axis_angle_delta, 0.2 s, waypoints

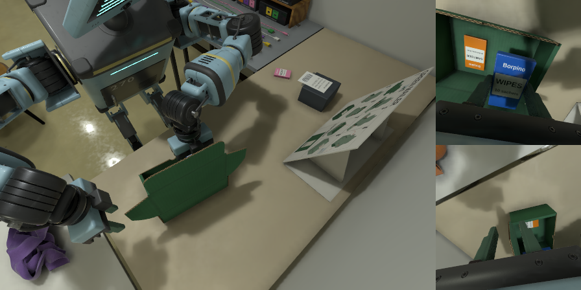R 583 -281 194, 1 21 -98, -99 14 2, 40. L 545 -32 112, 17 -4 -99, 13 99 -1, 57. Base. Camera 862 -187 714, -45 34 -83, 63 77 -3

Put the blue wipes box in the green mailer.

right position: 0.0 0.0 0.0
left position: -0.1 0.1 -4.0; rotation: -0.38 -0.17 0.91 0.1; gripper: 5.5
base: 0.0 0.0 0.0
